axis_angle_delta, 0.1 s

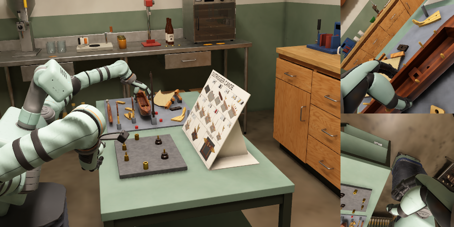R 404 -383 233, 31 93 -20, -43 -5 -90, 20, tips 13 23 105, 20 55 105, 5 56 105. L 624 635 55, 0 0 -100, -100 0 0, 51, tips 12 -7 105, 20 -69 105, 5 -70 105. Base. Camera 430 -1281 626, 17 93 -32, 98 -19 -5

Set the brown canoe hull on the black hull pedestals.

right position: -0.1 0.0 0.0; rotation: 0.90 -0.43 0.02 0.1; gripper: 2.0; thumb: 0.0 0.0 0.0; middle: 0.0 0.0 0.0
left position: -0.1 0.0 1.5; rotation: 0.49 -0.46 0.74 0.1; gripper: 3.6; thumb: 0.2 -2.3 -0.3; index: -0.1 1.2 -0.2; middle: 0.0 1.0 -0.2
base: 0.0 0.0 0.0
